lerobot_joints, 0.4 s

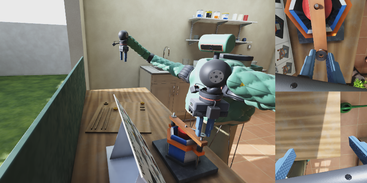R joints 132 80 -101 110 -72 116 -147, 568 -557 1175, 0 0 -100, 0 -100 0, 110. L joints 112 78 -94 119 103 -103 -69, 599 461 1047, 0 0 -100, -93 37 0, 23. Torso joints 529. Camera 991 786 1344, -37 -87 -32, -92 38 3
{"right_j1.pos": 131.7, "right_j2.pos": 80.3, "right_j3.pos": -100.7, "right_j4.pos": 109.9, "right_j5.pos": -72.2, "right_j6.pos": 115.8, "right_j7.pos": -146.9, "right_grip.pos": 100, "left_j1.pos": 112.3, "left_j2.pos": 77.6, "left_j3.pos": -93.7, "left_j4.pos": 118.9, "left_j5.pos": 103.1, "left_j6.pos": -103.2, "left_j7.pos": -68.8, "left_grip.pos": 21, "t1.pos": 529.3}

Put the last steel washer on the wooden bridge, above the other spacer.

{"right_j1.pos": 131.7, "right_j2.pos": 80.3, "right_j3.pos": -100.7, "right_j4.pos": 109.9, "right_j5.pos": -72.2, "right_j6.pos": 115.8, "right_j7.pos": -146.9, "right_grip.pos": 100, "left_j1.pos": 111.1, "left_j2.pos": 78.0, "left_j3.pos": -94.0, "left_j4.pos": 119.5, "left_j5.pos": 102.1, "left_j6.pos": -102.0, "left_j7.pos": -68.8, "left_grip.pos": 0, "t1.pos": 529.3}
